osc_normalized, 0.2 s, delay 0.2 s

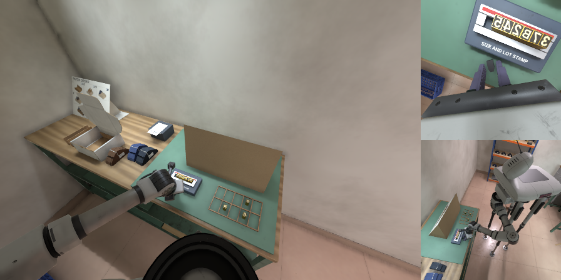R 589 109 859, 34 1 -94, 4 -100 0, 24. Base. Head -9 43. Camera 252 -12 1478, 72 -11 -68, -15 -99 0

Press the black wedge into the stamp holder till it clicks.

[-0.003, 0.003, -0.004, 0.000, 0.000, 0.000, 0.80, 0.000, 0.000, 0.000, 0.000, 0.000]
